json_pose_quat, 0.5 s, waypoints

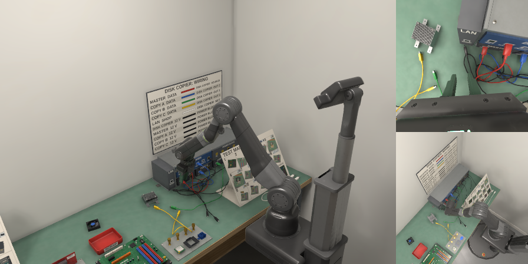R 622 120 121, 23 6 -97, 27 -96 1, 26. Base. Camera -664 1061 1189, 69 -57 -44, -65 -76 -4
{"arm": {"position": [0.622, 0.120, 0.121], "rotation": [0.013, -0.984, -0.135, -0.118], "gripper": 0.026}, "base": [0.000, 0.000, 0.000]}

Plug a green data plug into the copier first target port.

{"arm": {"position": [0.580, 0.210, 0.078], "rotation": [0.017, -0.976, -0.200, -0.089]}}
